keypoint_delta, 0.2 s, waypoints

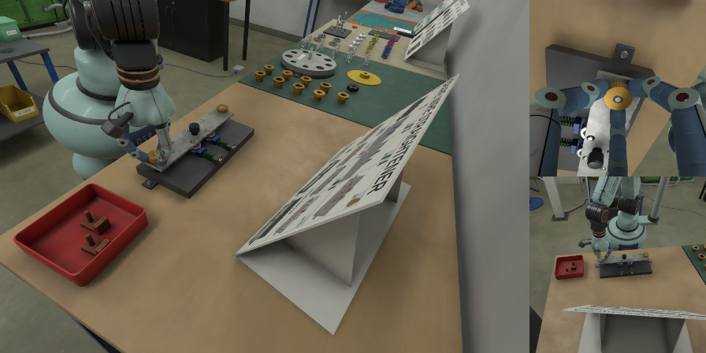R -175 360 419, 0 100 0, -74 0 67, 24, tips 0 -19 146, 17 10 146, -18 10 146. Base. Camera 423, 8 68 73, 99 -12 0

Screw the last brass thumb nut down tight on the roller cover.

R500499501485501505515501493t500514494i482492491m515488492 B500500500
